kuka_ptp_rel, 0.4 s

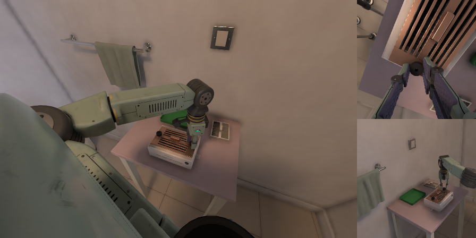R joints -102 110 82 127 69 85 -160, 530 213 100, 0 0 -100, 71 71 0, 25. Torso joints 581. Base. Camera 221 51 556, 58 45 -68, 62 -79 0

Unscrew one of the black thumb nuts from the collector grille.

PTP_REL {A1 0.15, A2 -0.94, A3 -0.43, A4 0.01, A5 0.52, A6 0.88, A7 6.72}
GRIP(40.6)
